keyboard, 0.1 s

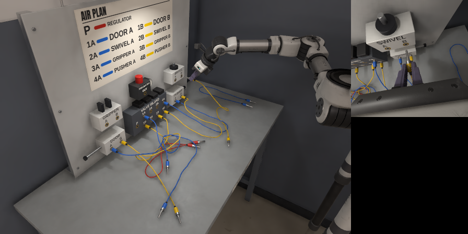R 87 545 1116, -47 83 31, 56 0 83, 12. Base. Camera 1576, 0 57 82, 100 0 0

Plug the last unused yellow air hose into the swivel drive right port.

> x12
